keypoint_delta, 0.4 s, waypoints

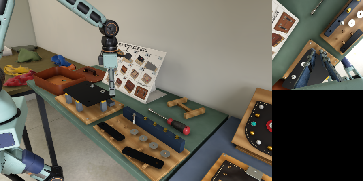R -108 357 789, 1 100 1, 13 1 -99, 20. Base. Camera 477, 1 41 91, 100 -2 0

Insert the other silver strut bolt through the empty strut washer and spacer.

R577500412486501493518500505 B500500500
